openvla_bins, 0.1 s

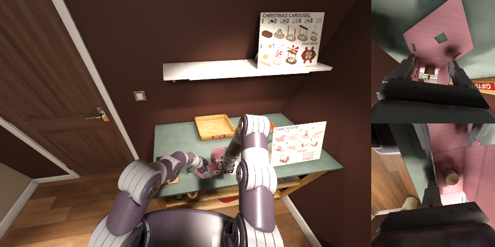R 253 323 827, 0 73 68, -12 -68 72, 0. L 168 325 887, 65 50 57, -12 -68 73, 86. Base. Camera 863, 0 -73 -68

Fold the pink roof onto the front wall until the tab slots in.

130 117 119 128 128 128 0 128 128 128 128 128 128 233 128 128 128
